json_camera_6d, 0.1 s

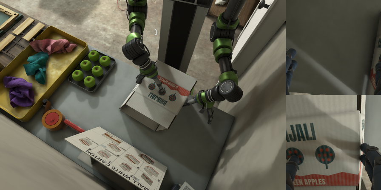R 35 -58 1017, 7 47 88, -84 -45 31, 114, tips 0 -73 147, 12 58 152, -12 58 152. L 272 93 1009, -13 63 77, -87 -44 21, 126, tips 0 85 141, 12 -74 147, -12 -74 147. Base. Camera 1062, -1 -44 -90
{"right": {"position": [0.035, -0.058, 1.017], "rotation": [-0.543, 0.759, -0.360, -0.837, -0.452, 0.309], "gripper": 0.114, "thumb": [0.000, -0.073, 0.147], "index": [0.012, 0.058, 0.152], "middle": [-0.012, 0.058, 0.152]}, "left": {"position": [0.272, 0.093, 1.009], "rotation": [-0.475, 0.639, -0.606, -0.870, -0.444, 0.213], "gripper": 0.126, "thumb": [0.000, 0.085, 0.141], "index": [0.012, -0.074, 0.147], "middle": [-0.012, -0.074, 0.147]}, "base": [0.000, 0.000, 0.000]}

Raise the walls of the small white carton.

{"right": {"position": [0.051, -0.046, 1.015], "rotation": [-0.544, 0.760, -0.356, -0.837, -0.461, 0.294], "gripper": 0.119, "thumb": [0.000, -0.071, 0.147], "index": [0.012, 0.067, 0.149], "middle": [-0.012, 0.067, 0.149]}, "left": {"position": [0.295, 0.064, 0.941], "rotation": [-0.390, 0.515, -0.763, -0.884, -0.440, 0.155], "gripper": 0.126, "thumb": [0.000, 0.081, 0.142], "index": [0.012, -0.072, 0.147], "middle": [-0.012, -0.072, 0.147]}, "base": [0.000, 0.000, 0.000]}
